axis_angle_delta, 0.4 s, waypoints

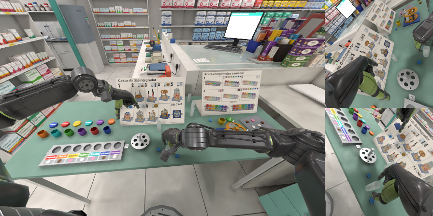R 373 38 81, 0 -1 -100, 70 71 0, 25, tips 15 19 124, 15 75 126, 7 43 74, -10 40 66, -22 39 59. L 453 251 202, 0 0 -100, -82 58 0, 65, tips 15 7 124, 15 -101 125, 6 -43 74, -10 -40 66, -21 -39 59. Base. Camera 106 18 557, 74 14 -65, 19 -98 0

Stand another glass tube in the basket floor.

right position: 0.0 0.0 -0.2; rotation: 0.32 -0.80 -0.50 0.1; gripper: 1.8; thumb: 0.0 0.4 0.1; index: 0.0 -0.5 -0.1; middle: 0.0 0.0 0.0; ring: 0.0 -0.1 0.0; little: 0.1 0.0 0.0
left position: 0.0 0.0 0.0; rotation: 0.98 0.21 0.05 0.1; gripper: 6.4; thumb: 0.0 0.0 0.0; index: 0.0 -0.1 -0.1; middle: 0.0 0.0 0.0; ring: 0.0 0.0 0.0; little: 0.1 0.0 0.0
base: 0.0 0.0 0.0
